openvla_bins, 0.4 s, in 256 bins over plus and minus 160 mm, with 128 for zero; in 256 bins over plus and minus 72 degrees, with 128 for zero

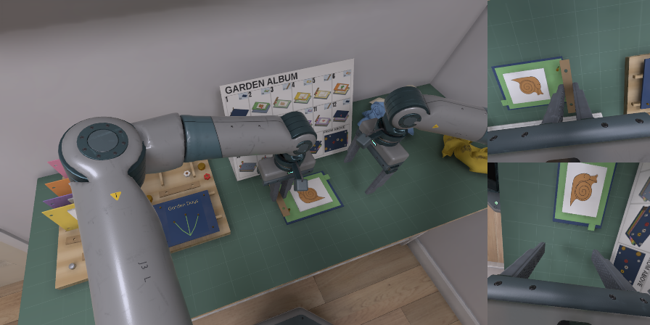R 339 33 763, -2 58 82, -32 -78 54, 104. L 98 91 734, -2 57 82, -95 25 -20, 19. Base. Camera 1522, 1 -57 -82

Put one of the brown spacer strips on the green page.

127 128 127 128 128 128 207 127 129 128 128 128 128 0 128 128 128
